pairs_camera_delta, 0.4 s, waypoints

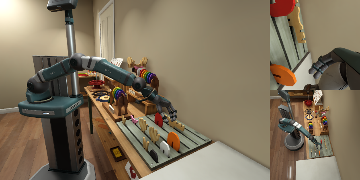R 177 149 658, 30 88 -38, 87 -9 48, 24, tips 15 27 124, 24 66 125, 6 66 126. Base. Camera 1254, 3 -96 -26

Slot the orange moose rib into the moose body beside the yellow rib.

position x=+19 y=+38 z=+0 rotation rx=+0.1 ry=+0.5 rz=-0.1 grip=+1 thumb thumb_x=+0 thumb_y=+0 thumb_z=+0 index index_x=+0 index_y=+0 index_z=+0 middle middle_x=+0 middle_y=+0 middle_z=+0 | base forward=+0 left=+0 turn_left=+0.0
